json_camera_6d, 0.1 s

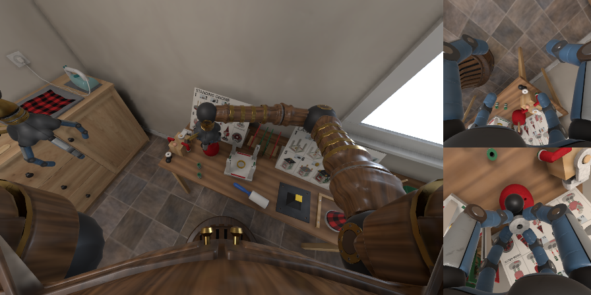R -78 -42 824, -8 31 95, 16 -94 32, 31, tips 0 -23 177, 27 -1 179, 0 28 178, -23 -1 178. L -646 5 622, 0 54 84, -89 -38 24, 130, tips 0 75 179, 74 0 179, 0 -74 179, -75 0 179. Base. Head 0 57. Camera 869, 0 -54 -84
{"right": {"position": [-0.078, -0.042, 0.824], "rotation": [-0.984, -0.177, -0.031, 0.158, -0.935, 0.317], "gripper": 0.031, "thumb": [0.000, -0.023, 0.177], "index": [0.027, -0.001, 0.179], "middle": [0.000, 0.028, 0.178], "ring": [-0.023, -0.001, 0.178]}, "left": {"position": [-0.646, 0.005, 0.622], "rotation": [-0.450, 0.751, -0.483, -0.893, -0.378, 0.243], "gripper": 0.130, "thumb": [0.000, 0.075, 0.179], "index": [0.074, 0.000, 0.179], "middle": [0.000, -0.074, 0.179], "ring": [-0.075, 0.000, 0.179]}, "base": [0.000, 0.000, 0.000], "head": [-0.001, 0.993]}

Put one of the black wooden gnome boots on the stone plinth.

{"right": {"position": [-0.025, -0.071, 0.807], "rotation": [-0.987, -0.158, -0.030, 0.140, -0.935, 0.326], "gripper": 0.017, "thumb": [0.000, -0.016, 0.174], "index": [0.013, 0.000, 0.172], "middle": [0.001, 0.016, 0.173], "ring": [-0.010, 0.000, 0.172]}, "left": {"position": [-0.646, 0.005, 0.622], "rotation": [-0.450, 0.751, -0.484, -0.893, -0.379, 0.242], "gripper": 0.130, "thumb": [0.000, 0.075, 0.178], "index": [0.075, 0.000, 0.179], "middle": [0.000, -0.075, 0.179], "ring": [-0.075, 0.000, 0.179]}, "base": [0.000, 0.000, 0.000], "head": [-0.001, 0.993]}
